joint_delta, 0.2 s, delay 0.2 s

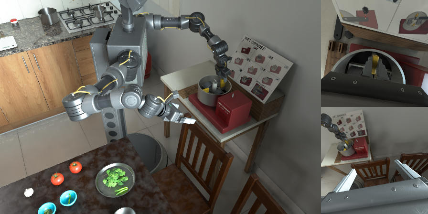R joints 76 118 -57 120 -48 34 -99, 355 -531 501, 68 44 -59, 58 -81 5, 110. L joints 95 3 -120 66 -66 -2 7, 663 133 203, 27 16 -95, 53 -85 0, 13. Torso joints 801. Base. Camera 296 -1383 1314, -4 74 -67, 100 4 -1

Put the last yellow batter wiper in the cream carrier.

L489498496492508494498487 B500500500
